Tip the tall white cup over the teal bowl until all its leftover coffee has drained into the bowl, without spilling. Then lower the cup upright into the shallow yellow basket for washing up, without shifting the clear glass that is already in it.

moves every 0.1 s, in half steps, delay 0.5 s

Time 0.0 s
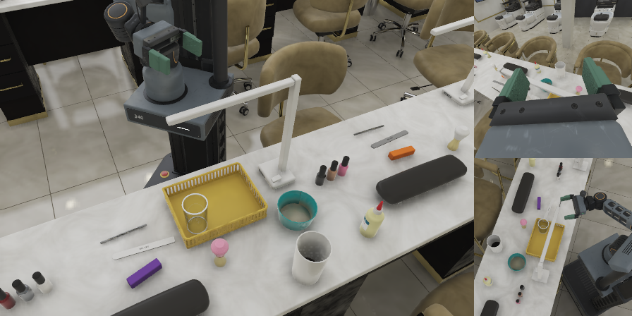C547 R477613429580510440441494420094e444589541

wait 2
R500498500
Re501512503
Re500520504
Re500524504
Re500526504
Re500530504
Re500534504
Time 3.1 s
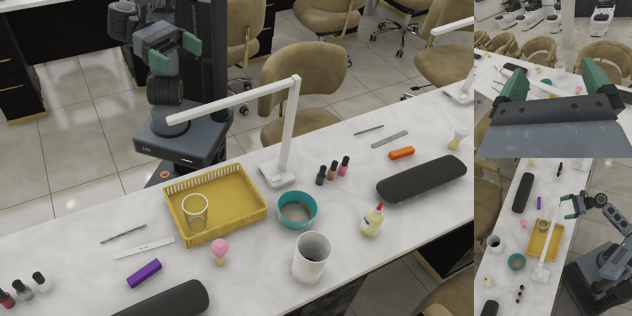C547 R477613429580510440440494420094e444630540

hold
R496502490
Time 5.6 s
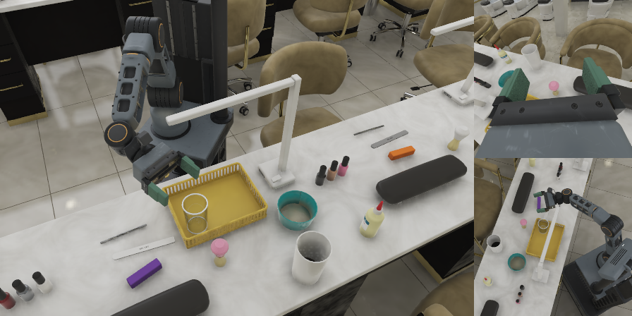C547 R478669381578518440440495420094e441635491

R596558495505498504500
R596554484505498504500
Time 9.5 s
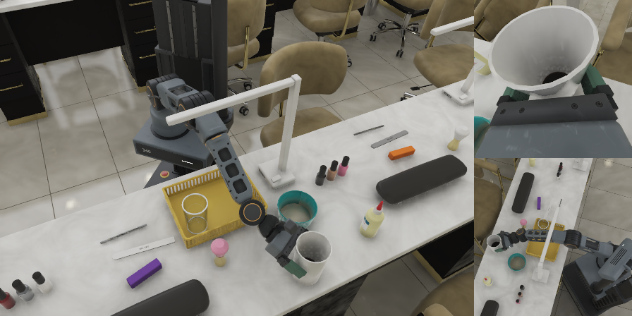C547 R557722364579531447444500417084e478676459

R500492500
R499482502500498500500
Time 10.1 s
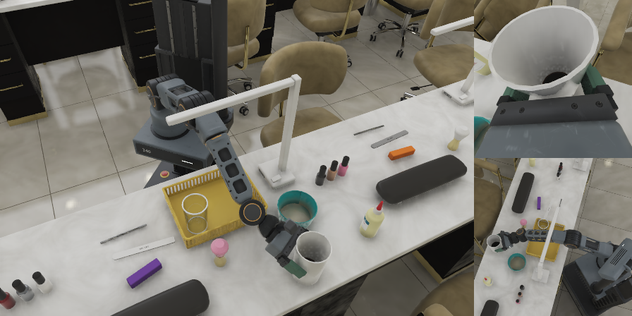C547 R557722364579531447444500417084e478676459

R485482546479488519500
R483492540478488521500
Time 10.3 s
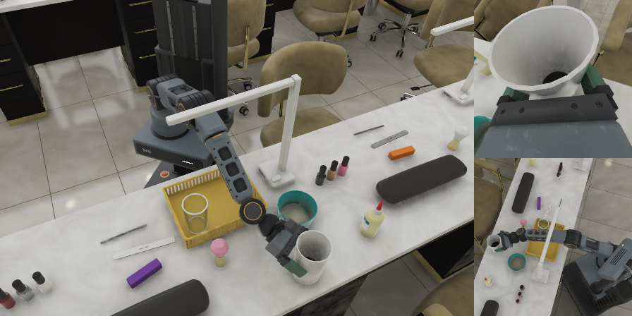C547 R557720364579532448445500416084e478675459

R479496534476488520500
R478498532474488519500
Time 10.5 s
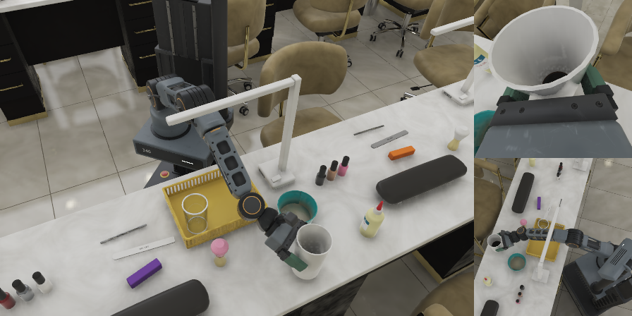C547 R556715367580532450448496415084e477672460

R475500528474488519500
R473500523477488518500
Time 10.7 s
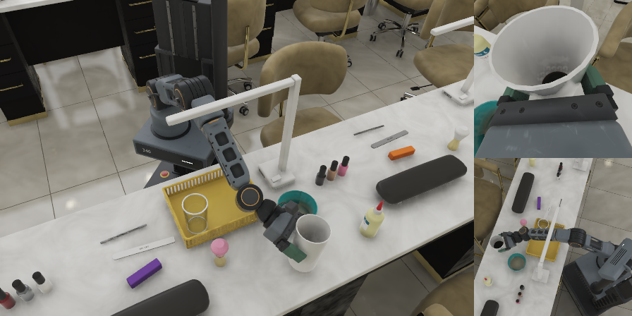C547 R555713371580534450452487413084e476666463

R472498519475488518500
R471498516475486518500
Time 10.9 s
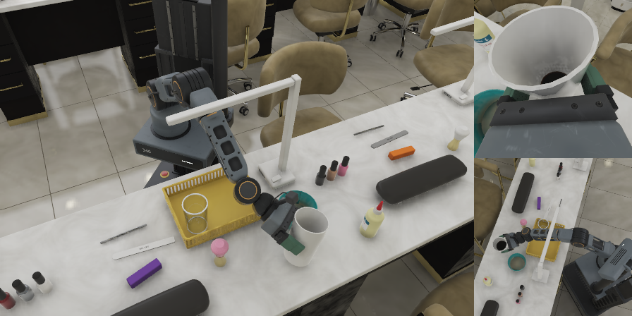C547 R553712375579536451457476413084e474661466

R472498514476486516500
R475498513477488514500
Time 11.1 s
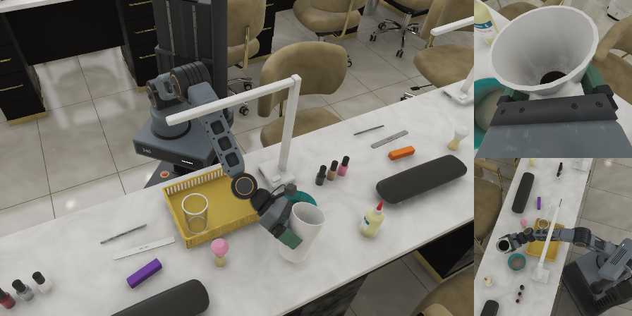C547 R550712379579537451463465414084e473658469

R478500510480490511500
R484498506483492508500
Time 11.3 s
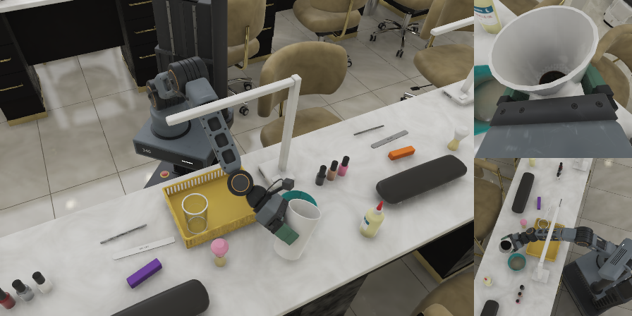C547 R547713381578538451470455416084e471655470

R488498503489494506500
R492498503494498504500
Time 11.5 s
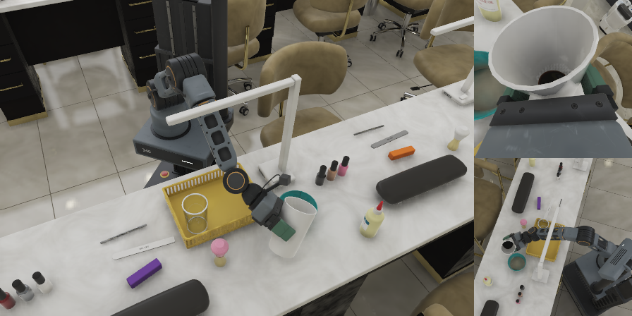C547 R545713383578539451477445419084e470653472

hold
R499498502498500499500
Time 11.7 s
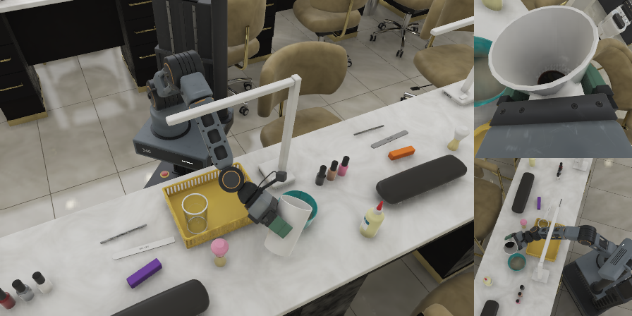C547 R542713384578539451483438424084e468651473

hold
hold
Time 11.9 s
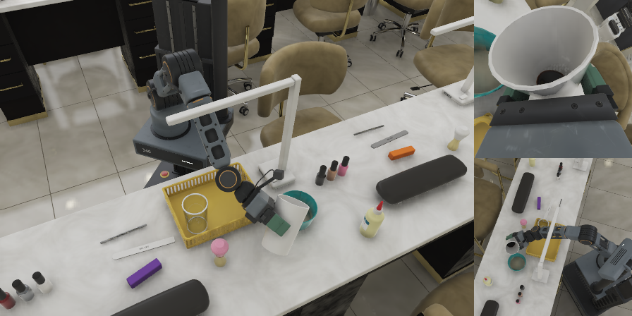C547 R540712385578538451487433427084e467650473

R500498500497498503500
R502500501491498505500
